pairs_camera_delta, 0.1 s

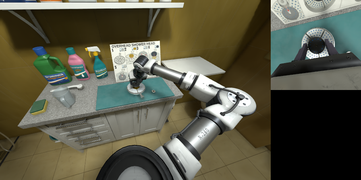R 3 -57 663, -12 34 93, 97 -17 19, 59. Camera 500, 0 -72 -70

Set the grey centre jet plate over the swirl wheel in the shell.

position x=+1 y=+9 z=+8 grip=-6
